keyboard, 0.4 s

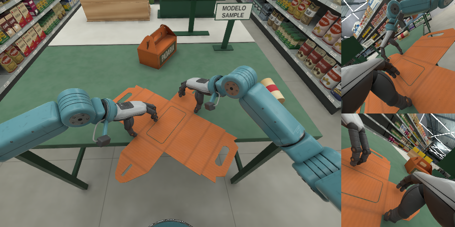R 70 444 398, -18 98 7, -58 -16 80, 72, tips 15 3 125, 21 90 126, 4 90 125. L -89 445 288, 19 98 4, -74 17 -65, 70, tips 15 -4 124, 21 -89 126, 4 -90 125. Base. Head 0 53. Camera 466, 0 79 61, 100 0 0

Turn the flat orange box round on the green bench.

R> a10 w12 e1 x3 thumb 0 2 0 L> d26 s41 e4
